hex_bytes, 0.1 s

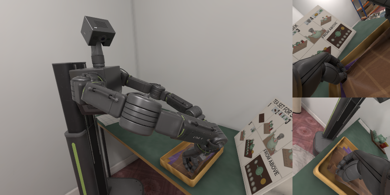R 164 459 467, 10 99 -10, -65 14 75, 0, tips 16 36 102, 19 46 104, 5 34 103, -9 36 47, -18 35 43. L 313 458 592, 9 99 -10, -65 14 75, 0, tips 15 -34 103, 20 -45 104, 5 -37 105, -8 -36 47, -18 -35 43. Base. Camera 483, -2 27 96, 100 6 0

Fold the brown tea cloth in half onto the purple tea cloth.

800800800800800800FFF7F374D83380A85A81A80D89A8258007F38357F380081A800800800800800800FFF7F38C08408087A481A80276582780080083380080D826800800800
